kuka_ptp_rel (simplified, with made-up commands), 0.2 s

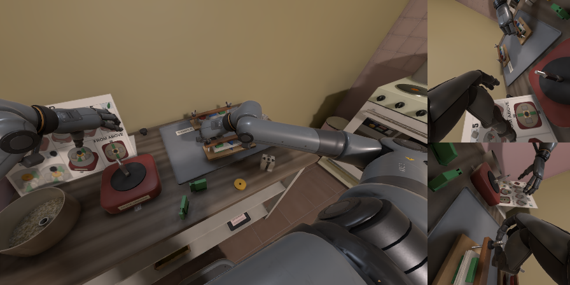R joints 16 79 -23 133 70 -39 -28, 540 -193 90, 51 -1 -86, 27 95 14, 4, tips 17 31 107, 25 58 109, 6 44 68, -13 41 60. L joints 39 60 -21 123 67 -67 -25, 600 158 196, 51 10 -86, -31 95 -8, 96, tips 17 13 122, 29 -106 123, 6 -107 125, -18 -107 121. Torso joints 591. Base. Camera 125 -34 509, 65 -29 -70, -41 -91 0

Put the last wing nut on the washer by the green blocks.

R: GRIP(0.0)
